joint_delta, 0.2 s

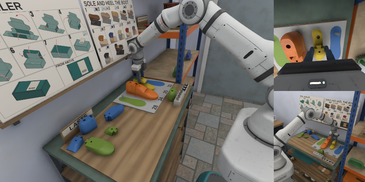R joints 3 51 73 -11 55 -10, 730 -66 85, 4 -16 -99, 23 -96 16, 38. Torso joints 482. Base. Camera 145 565 501, 61 -61 -51, -73 -68 -7

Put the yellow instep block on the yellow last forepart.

R516509484557514451462 B500500500
